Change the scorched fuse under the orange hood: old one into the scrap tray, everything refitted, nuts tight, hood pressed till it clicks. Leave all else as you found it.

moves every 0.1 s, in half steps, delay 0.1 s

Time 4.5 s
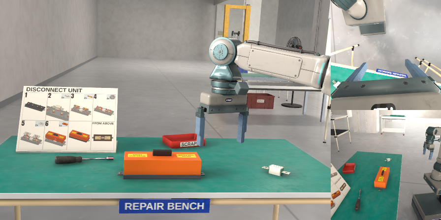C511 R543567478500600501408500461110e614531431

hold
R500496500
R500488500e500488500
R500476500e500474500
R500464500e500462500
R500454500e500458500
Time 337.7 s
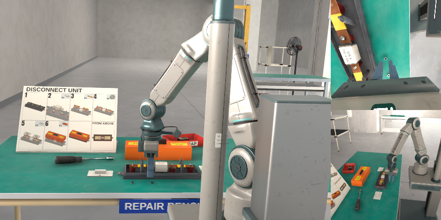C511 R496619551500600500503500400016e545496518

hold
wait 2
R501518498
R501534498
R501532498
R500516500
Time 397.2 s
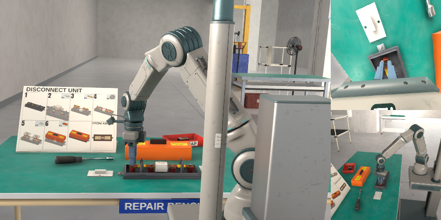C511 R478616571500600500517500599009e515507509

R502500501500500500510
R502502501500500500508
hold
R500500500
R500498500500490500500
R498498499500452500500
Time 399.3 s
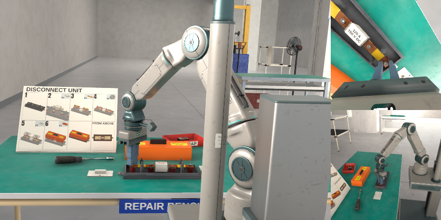C511 R478616571500600500457500410017e531504526

R501500498500384500500
R502500501500384500500
R500500500500384500500
R500500500499384502500
R500500500499382502500
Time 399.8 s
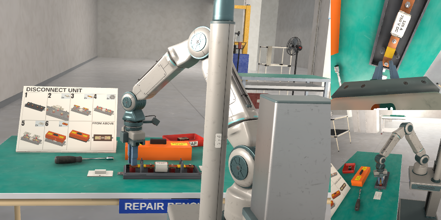C511 R478616571501600500557500418017e536505531

R502500501502382501500
R500498500502384501500
R500500500500390500500e519508521
R500500500500412500500
R500500500500440500483
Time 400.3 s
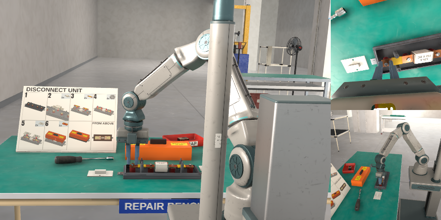C511 R478616571500600500600500508017e542507538

R501500498499470502500
R500500500
hold
hold
hold
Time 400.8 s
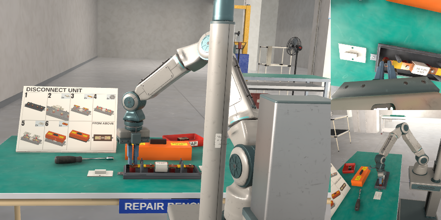C511 R478616571500600500594500535009e544508540

R500500500500548500500
R500500500500596500500
R500500500501618498500
R498500499500620497500
R498500499498622499500
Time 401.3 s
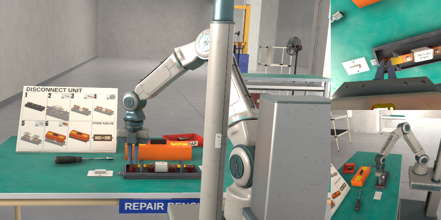C511 R478616571500600500598500481009e541507536

R498500499500620500500
R497500500500620500500
R497502500500620500500
R497502500500620500500
R497502500500620500500
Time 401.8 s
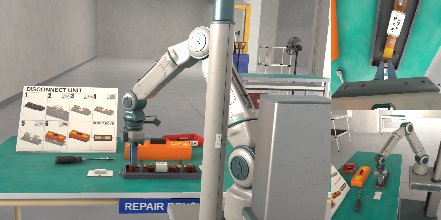C511 R479616571500600500528500404009e535505530

R496502502500620500500
R496502502500622500500
R496502502500622500500
R496502502501620498500
R497502503501620498500
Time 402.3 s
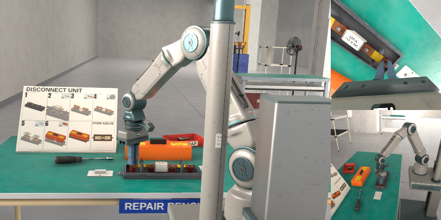C511 R479616571500600500428500431009e529504524

R497502503502620501500
R497502503502620501500
R497502503503620500500e472504471
R499502502501620498500
R499502502502620501500
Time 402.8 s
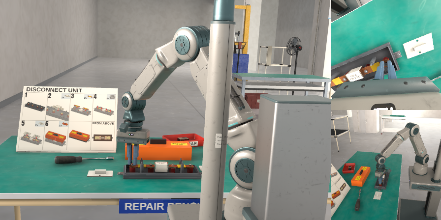C511 R478616571500600500405500532009e523505517

R499502502502620501500
R499502502500620500500
R499502502500620500500
R500500500501614498500
R500500500501572498500
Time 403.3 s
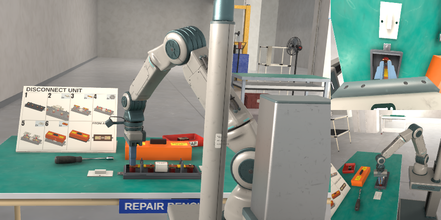C511 R478616571500600500484500599009e517506511

R500500500500528500500
hold
hold
R500500500500498500510
R500500500500500500508
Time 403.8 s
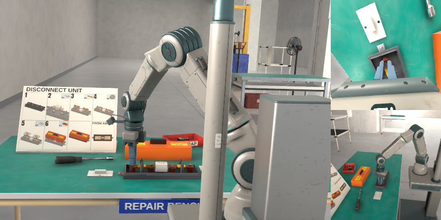C511 R478616571500600500517500599009e515507509

hold
hold
R502500501500492500500
R502500501500452500500
R500500500500410500500
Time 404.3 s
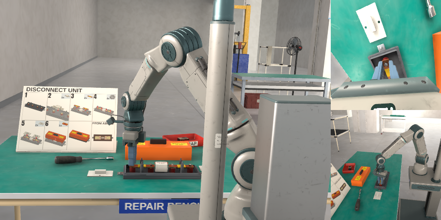C511 R478616571500600500515500599017e515507509

R501500498500388500500
R501500498500384500500
R500500500500384500500
R502500501500384500500
R502500501500384500500e517496520
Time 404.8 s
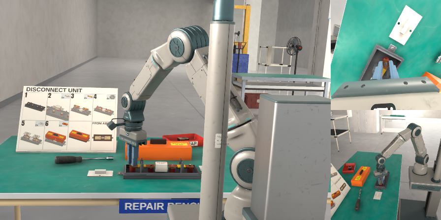C511 R478616571500600500429500571017e521505515

R500500500500382500500
R498500499500382500500
R500500500498384499500
R502498501498384499500
R500498500499384502500
